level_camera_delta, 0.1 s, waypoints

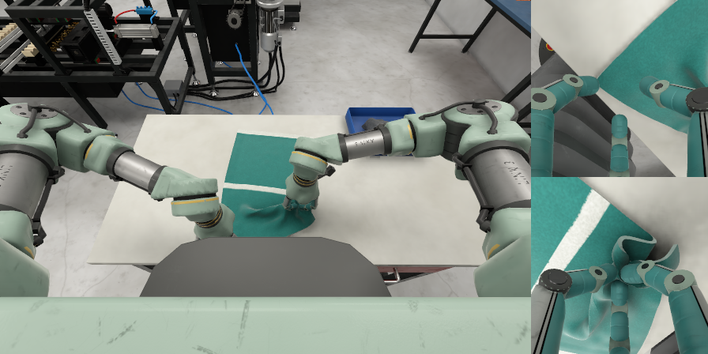R 97 624 299, 0 100 0, 0 0 -100, 5, tips 0 -11 144, 9 5 142, -9 5 143. L -108 591 189, 7 100 2, 7 -2 100, 46, tips 0 31 147, 27 -16 147, -26 -15 147. Base. Head 0 57. Camera 1506, 0 84 54, 100 0 0

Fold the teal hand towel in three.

R502519512500500500495t500502497i494497495m506497495 L501500500498493507501t500500500i500500500m499500499 B500500500
